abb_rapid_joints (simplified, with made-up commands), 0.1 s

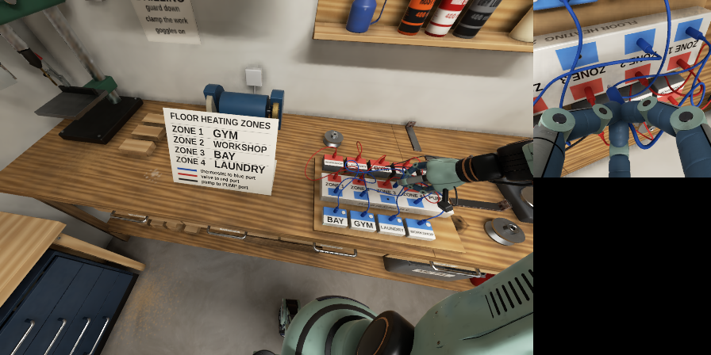R joints 37 17 115 45 50 -121, 429 -169 177, 34 36 -87, 51 70 50, 0, tips 0 -8 144, 7 2 141, -8 1 141. Torso joints 313. Base. Camera 41 219 675, 57 7 -82, 13 -99 0
MoveAbsJ [37.2,17.2,114.7,44.7,50.2,-120.9], v10, fine, tool0;
g_MoveTo 0.0;
Set_thumb [0.0,-7.7,144.2];
Set_index [7.4,2.0,140.8];
Set_middle [-7.9,1.1,141.3];
Set_torso [312.8];
Set_base [0.0,0.0,0.0];

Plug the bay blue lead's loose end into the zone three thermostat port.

MoveAbsJ [39.6,22.8,111.8,45.8,53.4,-130.3], v300, fine, tool0;
Set_thumb [0.0,-0.5,140.0];
Set_index [-6.8,-4.3,130.5];
Set_middle [7.4,-3.4,131.2];
Set_base [-0.1,0.1,0.0];
